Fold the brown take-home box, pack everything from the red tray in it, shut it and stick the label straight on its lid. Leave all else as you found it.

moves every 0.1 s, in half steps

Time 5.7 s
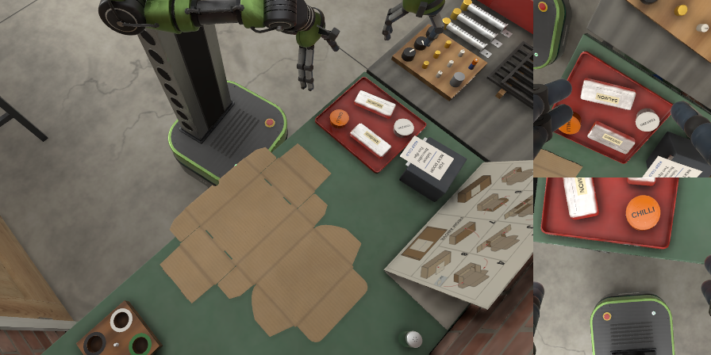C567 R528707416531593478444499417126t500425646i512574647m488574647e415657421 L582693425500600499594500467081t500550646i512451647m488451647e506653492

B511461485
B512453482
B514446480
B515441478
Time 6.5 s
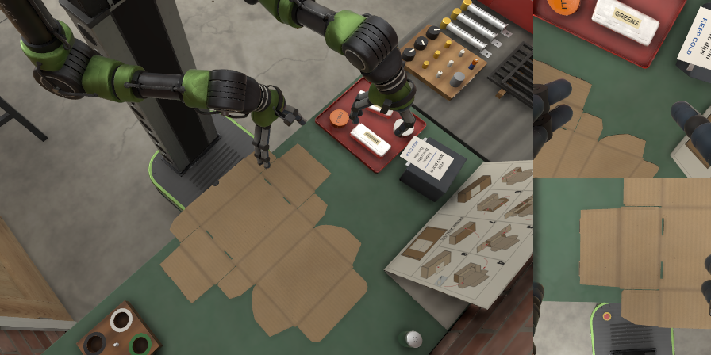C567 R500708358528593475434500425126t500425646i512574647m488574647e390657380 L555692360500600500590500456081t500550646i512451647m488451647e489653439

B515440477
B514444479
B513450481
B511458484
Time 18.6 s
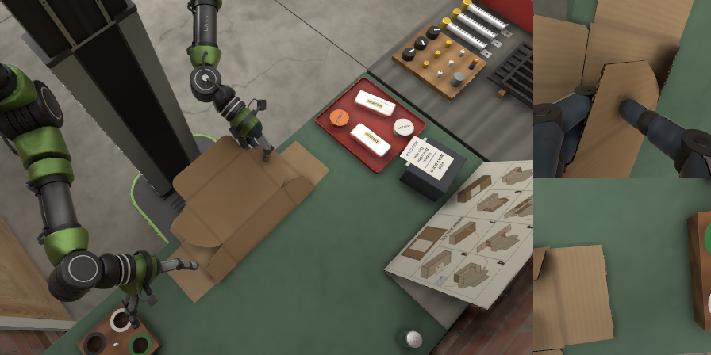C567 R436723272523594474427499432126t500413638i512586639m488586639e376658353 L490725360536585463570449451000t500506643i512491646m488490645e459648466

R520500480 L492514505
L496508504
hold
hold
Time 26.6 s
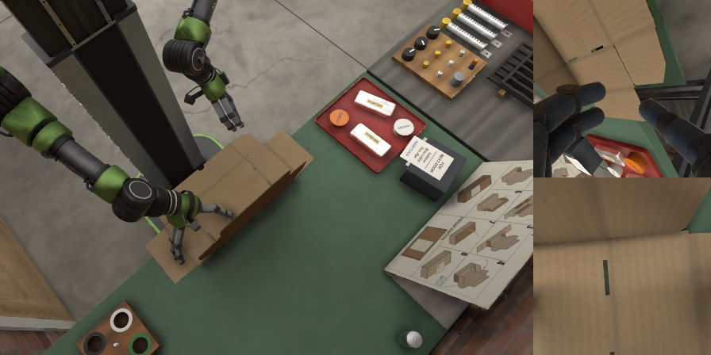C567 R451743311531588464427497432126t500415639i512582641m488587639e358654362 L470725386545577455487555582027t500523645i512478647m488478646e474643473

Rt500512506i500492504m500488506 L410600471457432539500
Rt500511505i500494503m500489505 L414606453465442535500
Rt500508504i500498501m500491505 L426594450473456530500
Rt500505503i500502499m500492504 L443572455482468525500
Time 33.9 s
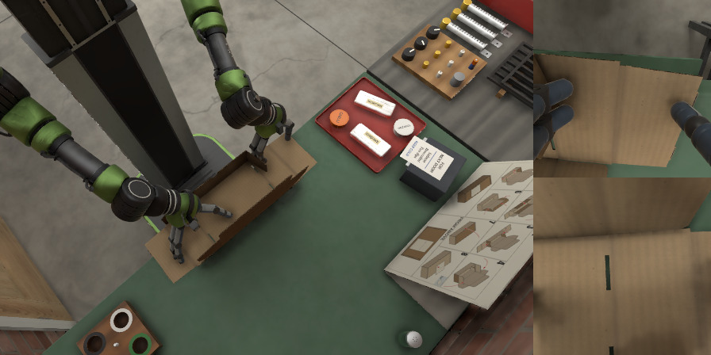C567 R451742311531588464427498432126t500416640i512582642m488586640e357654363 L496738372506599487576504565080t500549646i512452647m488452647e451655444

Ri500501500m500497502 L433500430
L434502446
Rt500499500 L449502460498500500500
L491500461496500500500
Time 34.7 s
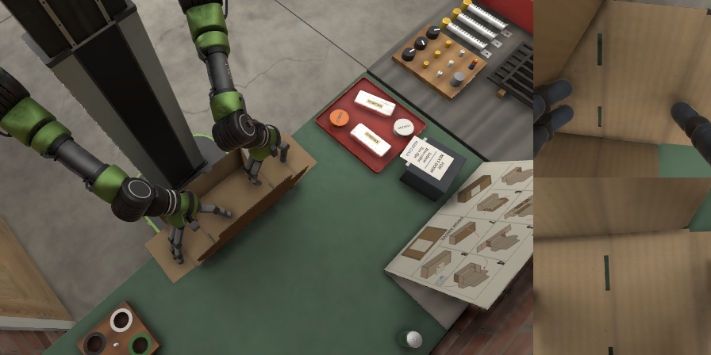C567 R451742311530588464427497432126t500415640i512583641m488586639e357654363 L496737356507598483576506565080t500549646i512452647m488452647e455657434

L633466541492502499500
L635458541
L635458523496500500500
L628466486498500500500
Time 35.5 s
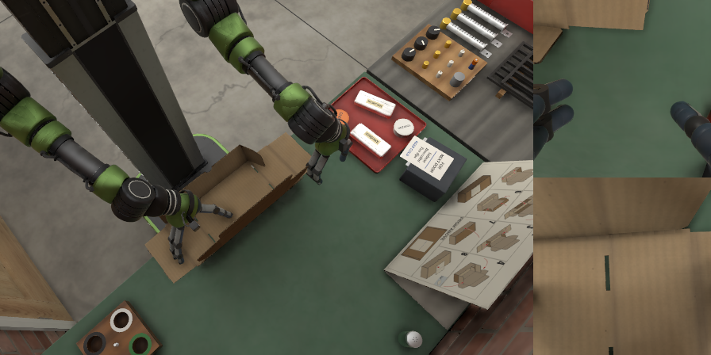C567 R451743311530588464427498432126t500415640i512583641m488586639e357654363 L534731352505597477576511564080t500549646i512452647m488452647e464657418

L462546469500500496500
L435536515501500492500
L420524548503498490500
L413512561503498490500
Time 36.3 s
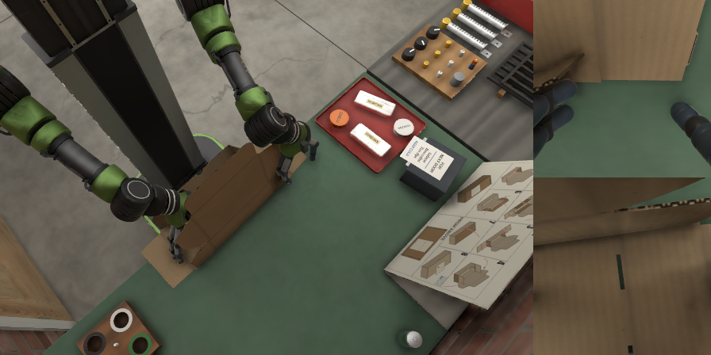C567 R451743312531588465427498431126t500415640i512583641m488588638e358654363 L512737357513597478575505565078t500549646i512456647m488452647e455657431

L410504452494502496500i500495499
L425506440494502496500i500495499
Rt500501501m500494504 L441506441i500494499
Rt500504502i500497502m500492505 L450502468502500500500i500494499
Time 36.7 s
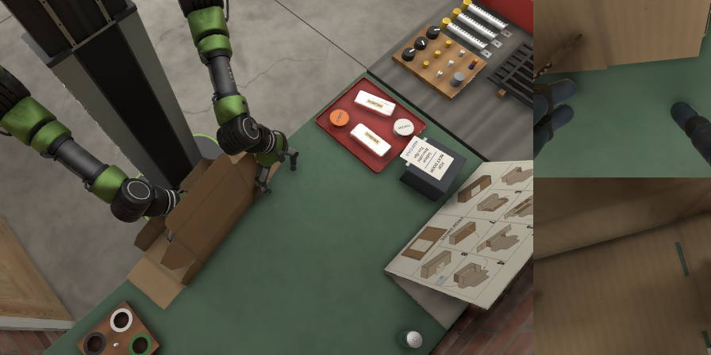C567 R451743311531588465427498432126t500416640i512583641m488589638e358654363 L499738349515596474576506565079t500549646i512454647m488452647e456657431

Rt500507504i500495503m500489506 L454490496504500502500i500495499
L458466525505502506500i500495499
Rt500503502i500499501m500491505 L463442541503502508500
Rt500502501m500493504 L480422543501502508500i500492499
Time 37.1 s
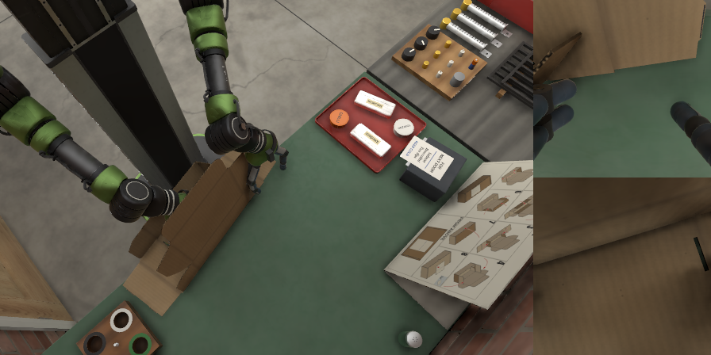C567 R451742311532588466428499431126t500417641i512579643m488587639e357654363 L492734351512596476576507565078t500549646i512456647m488452647e456657434

Ri500502499m500494503 L497418538500504506500i500491499
Rt500501501i500502499m500495503 L508434527i500492499
Rt500501500i500502498 L509454515498502504500
Ri500502499 L507478507i500499500
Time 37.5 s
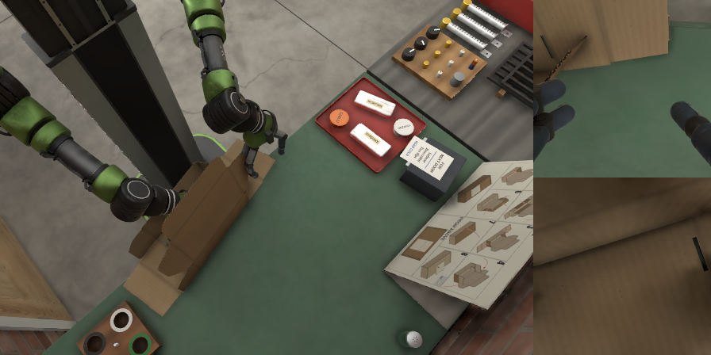C567 R451743311531588465428498431126t500416640i512581642m488587639e357654363 L492722356509597475576509564082t500549646i512447646m488453647e454656441

Rt500501500i500502499m500496502 Li500503501m500498500
R498510500 Li500505501
Rm500495502 Li500505501
Rt500503502i500499501m500494503 Lm500499499
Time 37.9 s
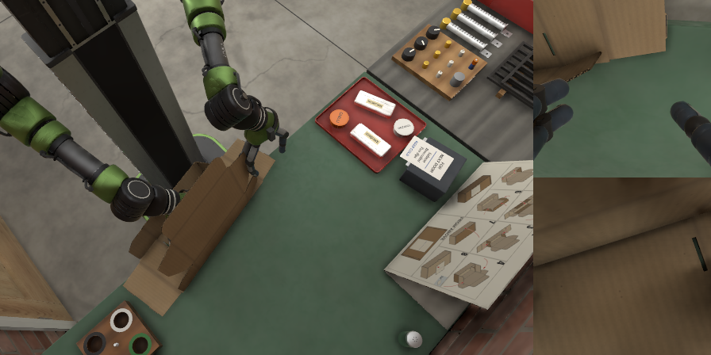C567 R450743311531588464427498431126t500415639i512583641m488587639e357654363 L493721356508596475576510564081t500549646i512450646m488452647e453656442

Rt500504502i500498501
Rt500506503i500497501m500493504
Rt500505503
Rt500504502i500499500
hold
Ri500501500m500494504 Lm500500501
Rt500503502m500494503
Rt500504502m500493503
Lm500501500
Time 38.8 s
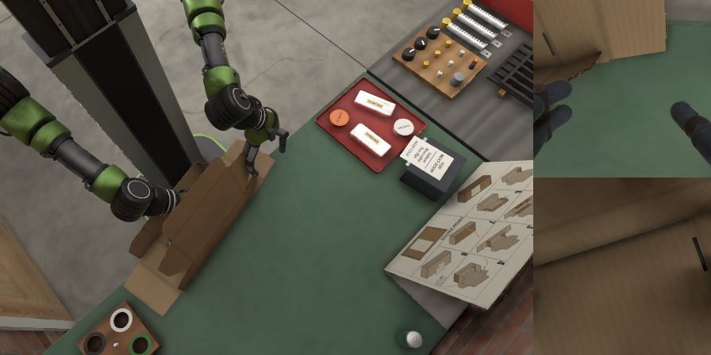C567 R451743311531588464428498431126t500415640i512581642m488587639e357654363 L493721356508596475576510564081t500549646i512452647m488451647e453656442

Rt500503502m500494503
L505500506m500501500
Rt500505502i500499500m500493504 L514498519m500501500
Rt500504502 L529494542500498500500
Rt500503501i500501499m500494503 L545490568500494500500
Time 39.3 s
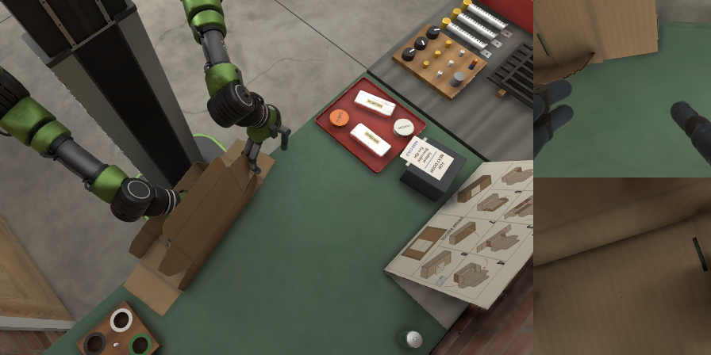C567 R451743311531588465428498431126t500415639i512580642m488587639e357654363 L495721359508596475576510564080t500549646i512452647m488452647e452656444

R504510504500504500500t500504502i500501500m500493504 L550488594500492500500
R511510511500506500500t500507504i500498501m500491505 L551488611
R524510520500510500500t500509504i500496502m500489505 L538488620500496498500
R536510531500514502500t500508504 L522490622
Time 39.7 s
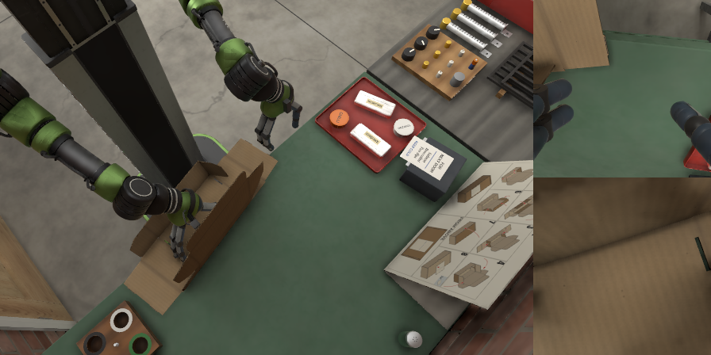C567 R452743313531588464426499433126t500418641i512579643m488588638e357654362 L503719376508596475574511567080t500549646i512452647m488452647e442652452

R543510538500518502500t500505503i500499501m500490505 L492496616502498498500
R549512544500520502500t500502501i500501500m500492504 L458502601
R551514544500520502500t500499500i500502499m500494503 L429512580504498500500
R552514546500520502500t500498499i500502499m500495503 L413524559504500502500
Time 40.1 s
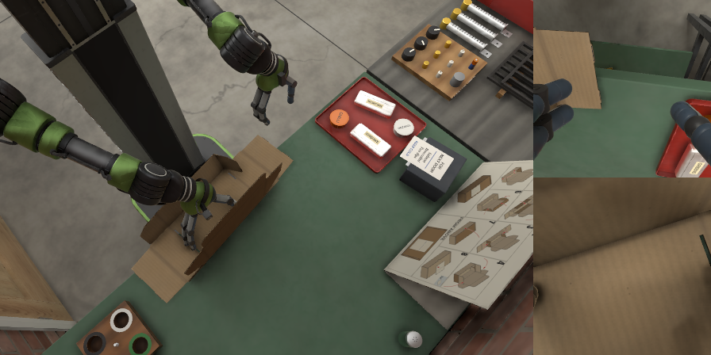C567 R460742319527588461420499441126t500421642i512579643m488586639e358655356 L497719393509597476573510567080t500549646i512452647m488452647e430645463

R549512544500518502500t500497499i500503498m500495503 L419532537504500504500
R545512540500516502500m500495503 L436534521
R536510531500512502500t500498499i500503499 L459526509
R525510518500508502500t500498499i500502499m500494503 L480516500502500502500
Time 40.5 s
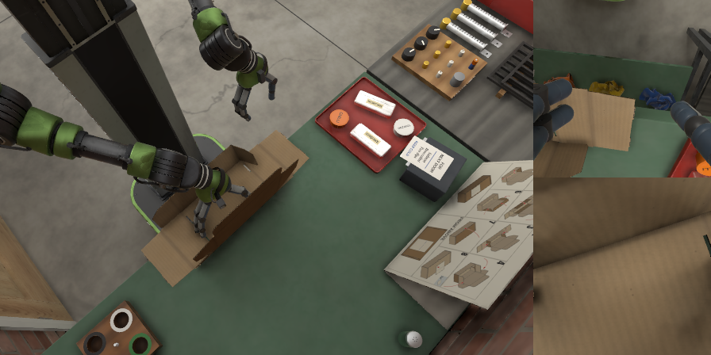C567 R467743325524588459415499448126t500418641i512582642m488589638e362656351 L486724398508597477573510568080t500549646i512452647m488452647e437641475

R511510509
Rm500495503
R500508502500502500500
Rm500494504 L500500500
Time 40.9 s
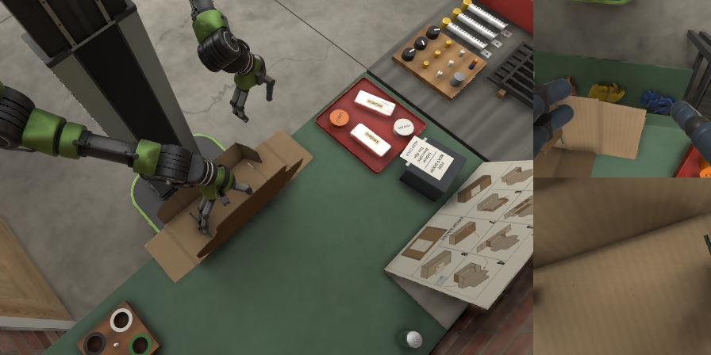C567 R469743326523588459414499449126t500417641i512583641m488589638e363657350 L484725398507597478573510568080t500549646i512452647m488452647e439641475

R498508500
hold
Rm500494503
L502500498
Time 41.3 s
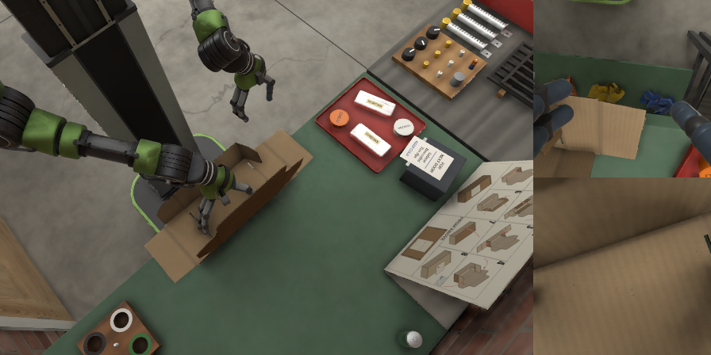C567 R469743327523588459414499450126t500417641i512583641m488589638e363657350 L485725398507597478573510568080t500549646i512452647m488452647e439641475

R498502500 L515502491
R494492498 L534502481
R483484487500496502500t500499499i500501500 L565504465
R468476471500490502500 L592506453
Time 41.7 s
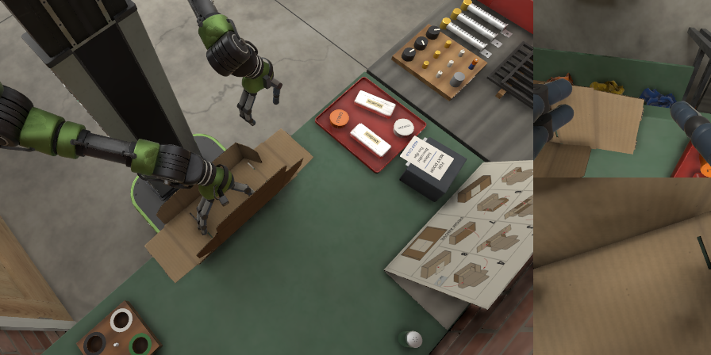C567 R467741325523588459414498449126t500416640i512583641m488585640e362656351 L491725395507597478573510567080t500549646i512452647m488452647e435644469

R446480451500482502500t500499500m500499501 L611508439
R429488438500476500500t500499500 L618508427
R425498434500472500500 L617508415500502498500
R433506438498474500500 L614508403
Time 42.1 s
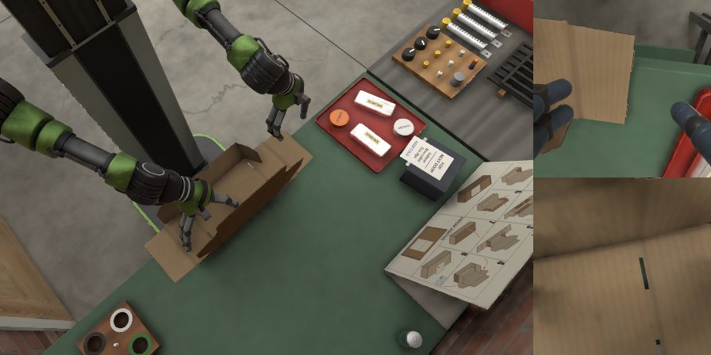C567 R456740315527589463422498438126t500415640i512584641m488584641e356655357 L511727382507597478573510567080t500549646i512452647m488452647e437652449

R451516456498480500500 L611510395
R470524473498488500500 L605512390500500500500
R485526489 L596516387
R494520496 L579522390498500502500
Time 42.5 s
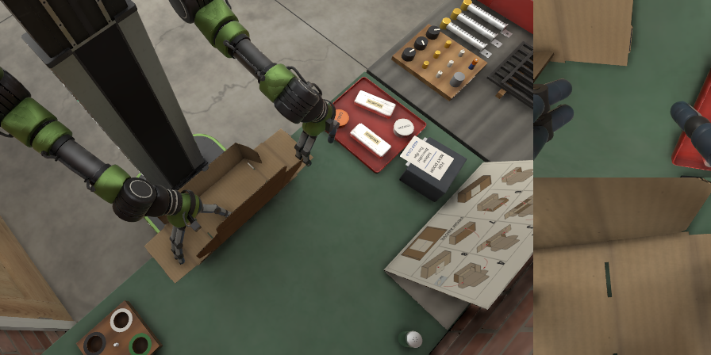C567 R452742311530588464426497432126t500415640i512584641m488586640e358654362 L528730364506597478574511567080t500549646i512452647m488452647e453657430

L547522414
R498498500m500498501 L480492526500500500500
Rm500497501
Rt500501500
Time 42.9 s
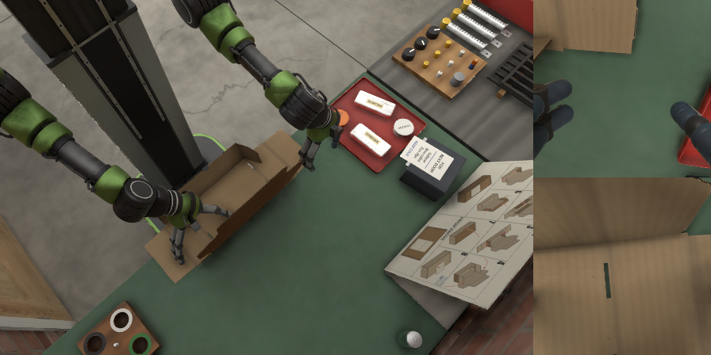C567 R451742311530588464427497432126t500414639i512584641m488585640e358654362 L528730364506597478574511567080t500549646i512452647m488452647e456658427

hold
Rt500501500m500498501
R502502500 L503508490
R502508502 L517530445
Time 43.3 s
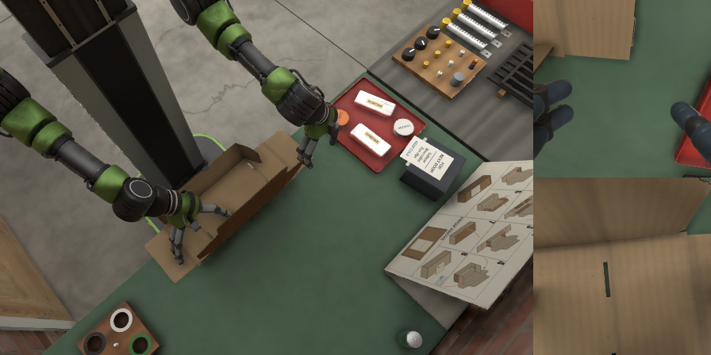C567 R451742311530588464426497432126t500415639i512584641m488584640e358654362 L528730364506597478574511567080t500549646i512452647m488452647e454658429

R502514504 L520548409
R502514504 L494550423502500500500
Rm500497502 L459540466506498500500
R498512502500500500500 L429526510510498503500
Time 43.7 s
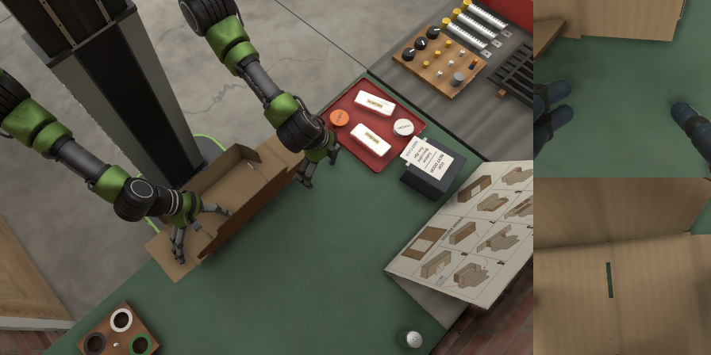C567 R452743311530588464426497432126t500415639i512584641m488587639e358654362 L526738354506598480573509567080t500549646i512452647m488452647e461657420

R498512502m500495503 L415514531512498503500
L409506531512500503500
Rt500500501m500494504 L404502520
Rm500493504 L404500502498500496500
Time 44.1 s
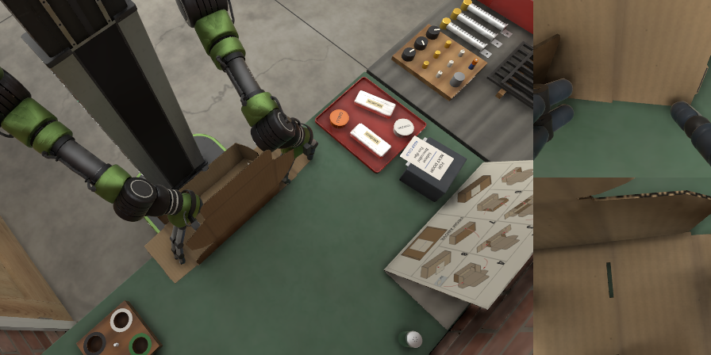C567 R452743311530588464426497432126t500415640i512584641m488587639e358654362 L511739358505599485573506568080t500549646i512452647m488452647e457658426

L405496486493500489500
Rm500492504 L418498469487500485500
Rm500492504 L431498456485500485500m500498500
Rm500491504 L449500458487500489500
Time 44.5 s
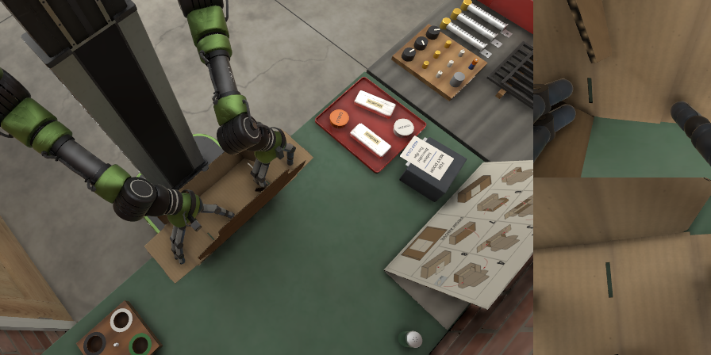C567 R452743311530588463426497432126t500415640i512584641m488586640e358654362 L497738353514597479573504568079t500549646i512452647m488454647e456657432

L460496473493500493500m500497500
L460486499498500500500
Rt500501500m500490505 L458468525500500504500
L468442544499502508500
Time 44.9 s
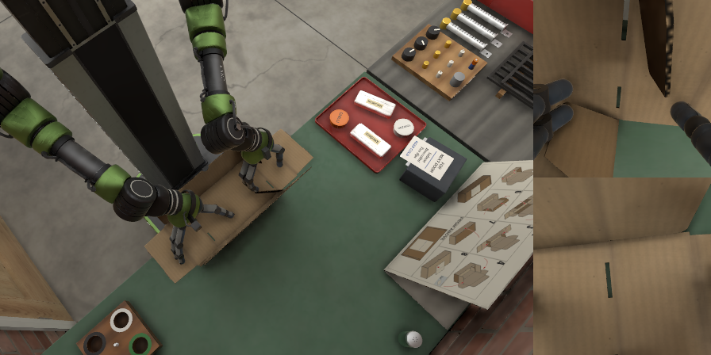C567 R452743311530588463426497432126t500414639i512584641m488586640e358654362 L490735353515596477573505568080t500549646i512452647m488452647e456657434

L484424547499502510500m500500499
Rm500489505 L501422540499502510500m500501500
L510434529
Rt500502501m500488506 L511458517498502504500
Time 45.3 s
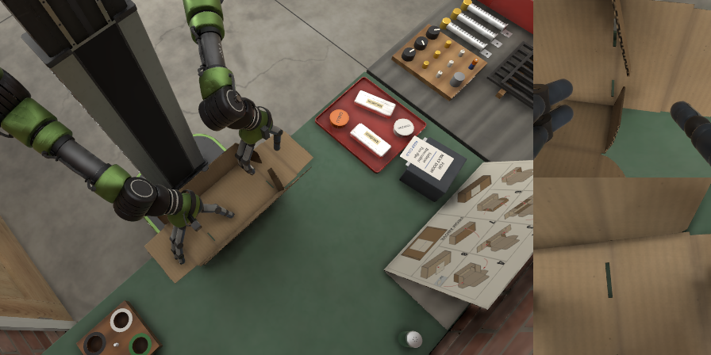C567 R452743311530588463426497432126t500414639i512584641m488586639e358655362 L490723359510597476574509567080t500549646i512452647m488452647e454656443

L507478507
hold
Rm500487506
hold
hold
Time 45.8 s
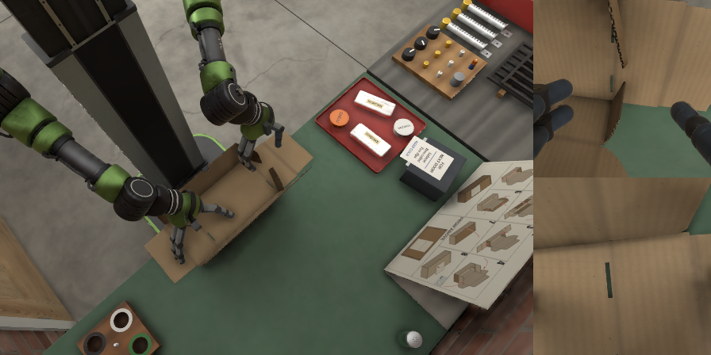C567 R452743311530588463426497432126t500414639i512584641m488586640e358654362 L490721360509596475574510567080t500549646i512452647m488452647e453655445

Rm500486507 L517496507502500502500t500495500i500505500m500505500
Rt500503502 L537492515502500506500t500488500i500511500m500512500
L570486530503500510500t500488500i500512500
Rm500485506 L597480540505500514500t500488500i500512500m500512500
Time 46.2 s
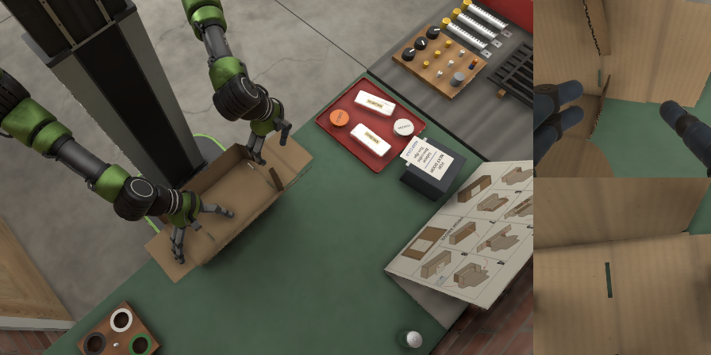C567 R452743311530588463426497432126t500414639i512584641m488586640e358654362 L497720363505597476574513567059t500539646i512462647m488462647e451655445

L621478536506502519500t500488500i500512500m500512500
L633480521510502521500t500488500i500512500m500512500
Rm500484507 L636488485514500523500t500498500i500502500m500502500
Rt500504502 L632492453518500526500t500494499i500505499m500505499
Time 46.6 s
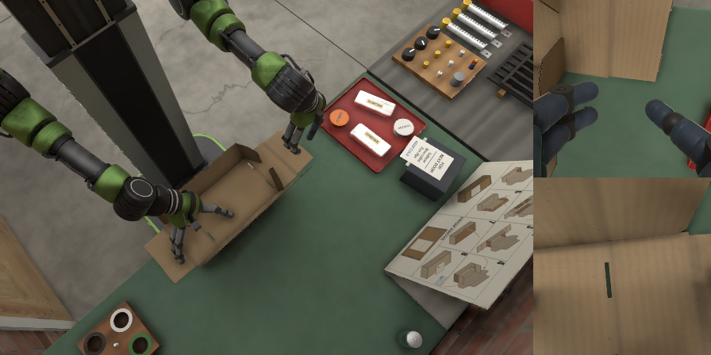C567 R452743311530588463426497432126t500414639i512584641m488585640e358655362 L518717365492598482572518567040t500529646i512472647m488472647e452657432

L621498420520500528500t500499500i500501500m500501500
L603500400518500528500t500494499i500505499m500505499
Rm500483507 L559502388514500525500t500498500i500503500m500503500
L515504393510498519500t500497499
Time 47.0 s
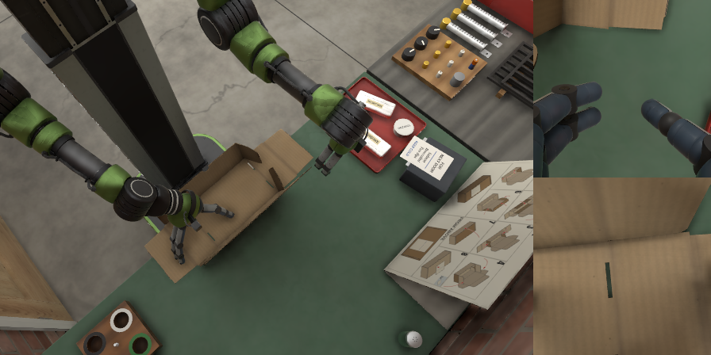C567 R452743311530588463426497432126t500414639i512584641m488586640e358654362 L533718349476597491569523569031t500524645i512476646m488476646e474655408

Rt500504503 L467506417505500512500t500494498i500505499m500505499
Rm500482508 L434506452t500499500i500501500m500501500
Rt500505503 L422504498498500500500t500496499i500504499m500503499
Rm500481508 L421502534496498498500t500503502i500499501m500499501
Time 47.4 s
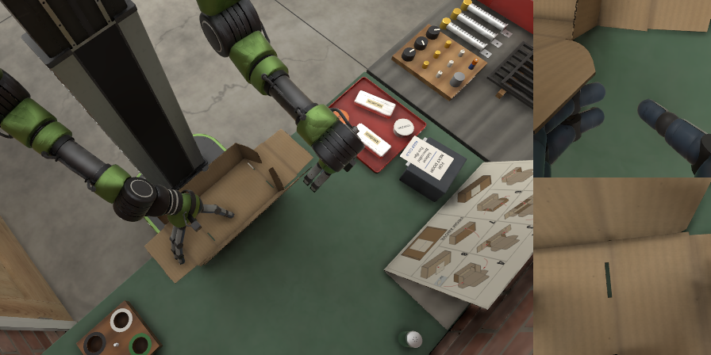C567 R452742311530588463426497432126t500414640i512584641m488585640e358654362 L523719342473596492568524569025t500521644i512479646m488479646e476653402

L431500555494498498500
L441500557t500503501
L464500541
Rm500480508 L488500519498500500500
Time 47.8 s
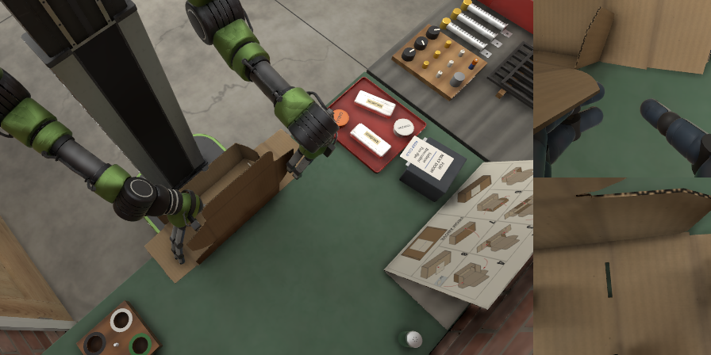C567 R452742311530588463426497432126t500414640i512584641m488585640e358654362 L514719350474596490568525569029t500524645i512477647m488477647e467656413

Rt500505502 L516500497
L539502487498500500500
Rt500506502 L558504501496500502500
L564506525492500503500
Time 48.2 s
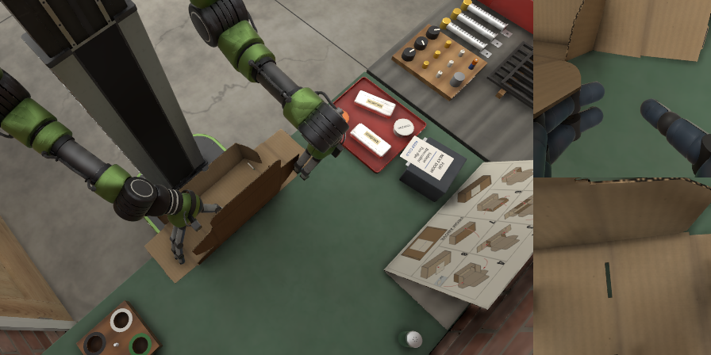C567 R452743311530588463426497432126t500414639i512584641m488585640e358654362 L521719350474596488567527569030t500524645i512477647m488477647e469656411

Rt500506503m500479509 L545508558488500505500
L509512583485500507500
L460516599487498509500
Rt500506504 L421518604487498511500
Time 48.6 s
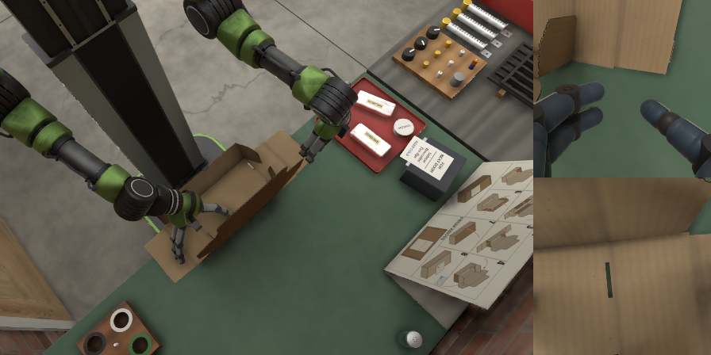C567 R452743311530588463426497432126t500415639i512584641m488585640e358654362 L521721363470593481566535567030t500524645i512477647m488477647e465657418

Rm500478509 L399520604489498513500
L389522601489498515500
Rm500478508 L390530597486498521500
Rm500478508 L396542592486498527500
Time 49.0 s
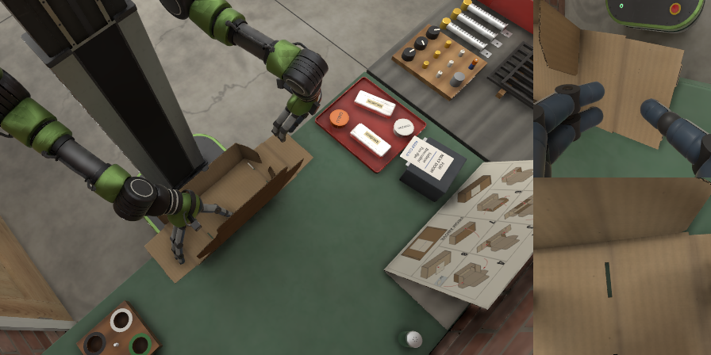C567 R452742311530588463426497432126t500414639i512584641m488585641e358654362 L503725380461588473561546564030t500524645i512477647m488477647e448657433

L415560581483496535500
Rm500478508 L440576565481496537500
L477584540479496532500
Rt500507504 L509580515480496524500
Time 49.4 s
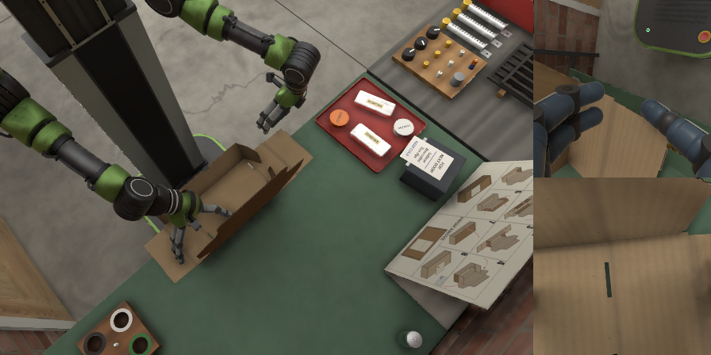C567 R452742311530588463426496432126t500414639i512584641m488584641e358654362 L493737390446575463549564559030t500524645i512477647m488477647e440656433

L531558491483496513500
L538534477488498505500
Rt500507503 L532516477
L522506482496500498500
